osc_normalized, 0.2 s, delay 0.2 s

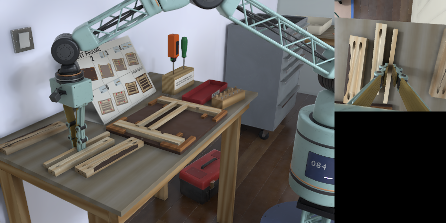R 722 -722 28, 0 0 -100, -8 -100 0, 14. Camera 1458 133 627, -77 -50 -40, -54 84 -1

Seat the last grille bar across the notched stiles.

[-0.135, 0.085, 0.164, -0.005, -0.006, 0.014, 1.00]
